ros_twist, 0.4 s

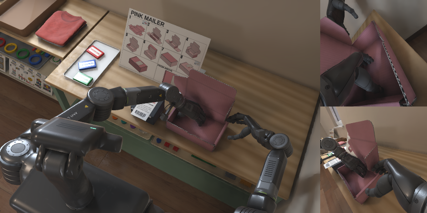R 555 -262 869, -19 70 -69, 93 35 10, 61, tips 15 8 124, 22 82 126, 4 85 125, -12 86 122, -28 88 109. L 581 -83 756, 17 0 -98, -7 100 -2, 89, tips 15 7 124, 19 -98 125, 4 -97 126, -12 -98 121, -28 -99 105. Base. Camera -88 -238 1924, 49 22 -84, 44 -90 1

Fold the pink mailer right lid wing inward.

right_twist: {linear: {x: -0.019, y: -0.122, z: 0.002}, angular: {x: -0.09, y: 0.11, z: -0.27}}
right_gripper: {position: 0.062}
right_thumb: {thumb_x: 0.000, thumb_y: 0.000, thumb_z: 0.000}
right_index: {index_x: -0.001, index_y: 0.006, index_z: 0.000}
right_middle: {middle_x: 0.000, middle_y: 0.000, middle_z: 0.000}
right_ring: {ring_x: 0.000, ring_y: 0.000, ring_z: 0.000}
right_little: {little_x: 0.000, little_y: 0.000, little_z: 0.000}
left_twist: {linear: {x: -0.002, y: -0.001, z: 0.001}, angular: {x: 0.00, y: 0.00, z: 0.00}}
left_gripper: {position: 0.074}
left_thumb: {thumb_x: 0.001, thumb_y: -0.003, thumb_z: 0.000}
left_index: {index_x: 0.000, index_y: 0.003, index_z: 0.002}
left_middle: {middle_x: 0.000, middle_y: 0.000, middle_z: 0.000}
left_ring: {ring_x: 0.000, ring_y: 0.000, ring_z: 0.000}
left_little: {little_x: 0.000, little_y: 0.000, little_z: 0.000}
cmd_vel: {linear: {x: 0.000, y: 0.000}, angular: {z: 0.000}}
